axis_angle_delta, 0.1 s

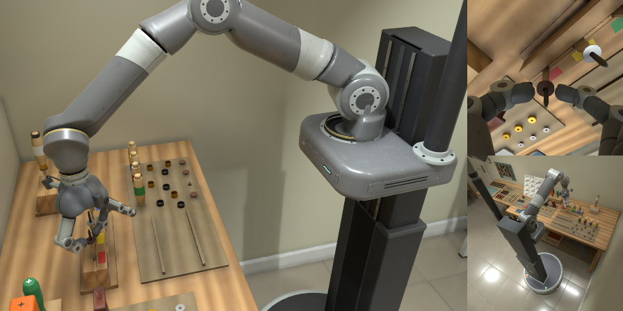R 711 -23 989, -1 1 -100, -72 -69 0, 24, tips 0 -25 158, 30 118 162, 0 22 160, -30 120 161. Base. Camera 631 819 1721, -26 -80 -54, -95 31 1

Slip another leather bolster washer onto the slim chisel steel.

position: 0.0 0.0 1.2; gripper: 3.2; thumb: 0.0 -0.5 0.0; index: 0.0 0.5 -0.5; middle: 0.0 0.5 0.0; ring: 0.0 0.5 -0.4
base: 0.0 0.0 0.0
